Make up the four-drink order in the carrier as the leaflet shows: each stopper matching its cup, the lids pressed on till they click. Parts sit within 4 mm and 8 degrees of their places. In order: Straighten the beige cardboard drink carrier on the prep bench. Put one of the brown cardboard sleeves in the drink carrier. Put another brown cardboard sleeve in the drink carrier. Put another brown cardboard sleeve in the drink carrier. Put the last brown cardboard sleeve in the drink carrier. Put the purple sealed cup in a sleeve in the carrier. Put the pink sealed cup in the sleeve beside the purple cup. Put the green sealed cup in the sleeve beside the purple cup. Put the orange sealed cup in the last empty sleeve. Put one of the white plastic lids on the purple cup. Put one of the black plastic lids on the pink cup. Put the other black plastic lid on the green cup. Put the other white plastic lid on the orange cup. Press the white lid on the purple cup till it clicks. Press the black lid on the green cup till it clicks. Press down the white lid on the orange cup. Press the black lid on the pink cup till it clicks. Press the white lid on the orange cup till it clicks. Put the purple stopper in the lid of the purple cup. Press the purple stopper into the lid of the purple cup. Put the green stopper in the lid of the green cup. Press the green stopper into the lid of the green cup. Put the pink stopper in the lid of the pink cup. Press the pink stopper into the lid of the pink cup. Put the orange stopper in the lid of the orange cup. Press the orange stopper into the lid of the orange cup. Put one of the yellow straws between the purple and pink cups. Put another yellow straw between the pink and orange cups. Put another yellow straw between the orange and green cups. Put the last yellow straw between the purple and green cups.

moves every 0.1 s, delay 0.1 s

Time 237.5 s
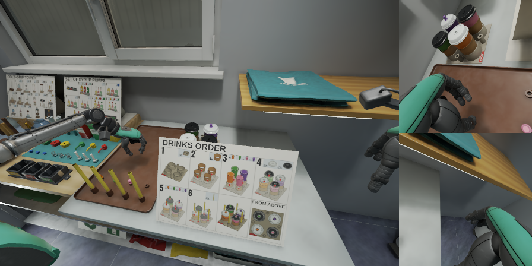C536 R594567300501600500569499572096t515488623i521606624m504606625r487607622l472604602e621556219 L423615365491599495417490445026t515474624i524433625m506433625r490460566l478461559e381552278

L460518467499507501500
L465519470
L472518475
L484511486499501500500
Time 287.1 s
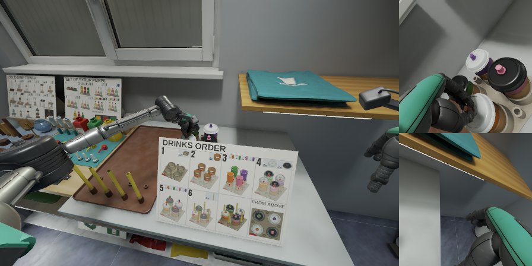C536 R594568300501600500569499572096t515488623i521606624m504606625r487607622l472604602e621556220 L483604385494599510451506413004t515464624i524447625m506443625r490457556l478458551e409560304

hold
L499508500
L499512500
L499513500
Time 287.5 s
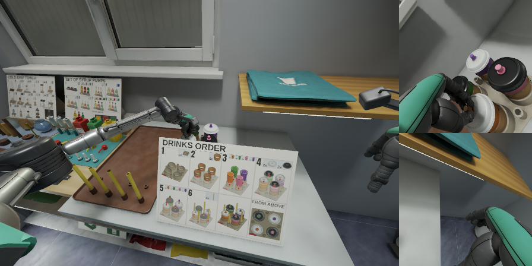C536 R594568300501600500569499572096t515488623i521606624m504606625r487607622l472604602e621556220 L483605385494599512451508413004t515464624i524447625m506443625r490457556l478458551e409560304

L498514500
hold
L498511500
hold
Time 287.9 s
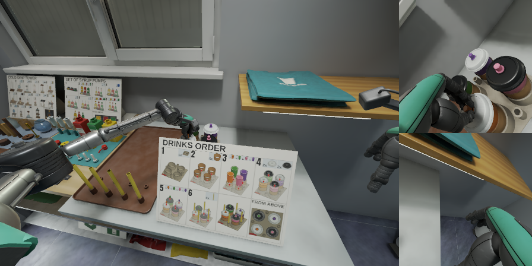C536 R594568301501600501569499572096t515488623i521606624m504606625r487607622l472604602e621556220 L483606386494599513451508413004t515464624i524447625m506444624r490457556l478458551e409561304

hold
L499507500t500495498i499502499m500502499
L499503500t500501500i500501500m500501500
L499501500i500499500m500499500
L499499500t500502500i500498500m500498500
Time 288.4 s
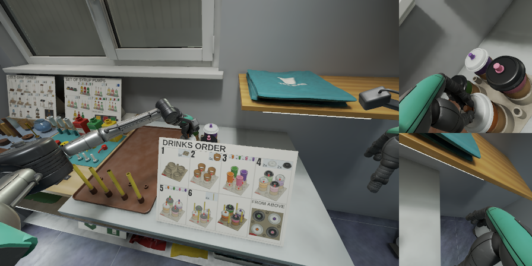C536 R594568300501600500569499572096t515488623i521606624m504606625r487607622l472604602e621556220 L483606385494599512451507413005t515465624i524446625m506443624r490457556l478458551e409561304

L499498500t500502500m500497500
L499497500t500503500i500497500m500497500
L500490500498500498500t500507500i500488499m500492500r500501504l501502502
L499485500495500497500t500505500i500487499m500494500l500501503
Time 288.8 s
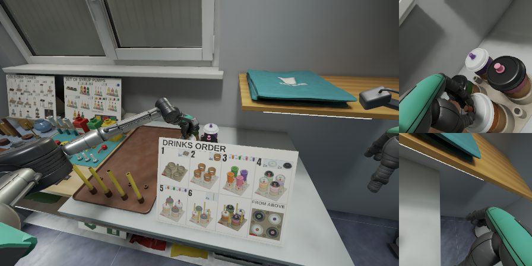C536 R594567300501600500569499572096t515488623i521606624m504606625r487607622l472604602e621556219 L483605385493599511451507413012t515468624i524443625m506439624r490457556l478458551e409560304

L494485498493500496500i500491500m500496501r500502507l501502506
L490491495493500496500t500501501i500498501l500501504
L488498494495500497500i500502501r500500504
L490503495496500498500t500501500r500500502l500500502
